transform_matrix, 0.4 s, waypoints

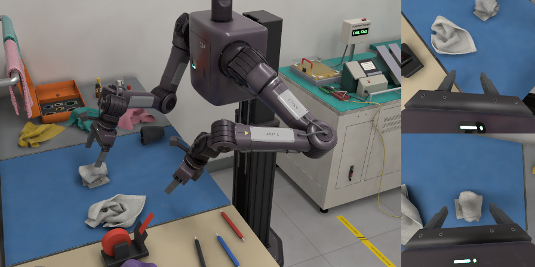R 538 -23 897, 43 -14 -89, 7 -98 19, 99. L 343 250 891, 40 -40 -82, -71 -71 0, 59. Base. Camera 734 1334 1744, -36 -79 -50, -91 41 -1
right matrix: 0.901 0.069 0.428 0.538 0.142 -0.980 -0.141 -0.023 0.410 0.187 -0.893 0.897; gripper: 0.099
left matrix: 0.582 -0.706 0.404 0.343 -0.579 -0.708 -0.403 0.250 0.571 0.000 -0.821 0.891; gripper: 0.059
base: 0.000 0.000 0.000

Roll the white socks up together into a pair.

right matrix: 0.895 0.066 0.441 0.535 0.075 -0.997 -0.002 -0.038 0.440 0.035 -0.897 0.899; gripper: 0.100
left matrix: 0.582 -0.706 0.405 0.343 -0.580 -0.708 -0.402 0.250 0.571 -0.001 -0.821 0.891
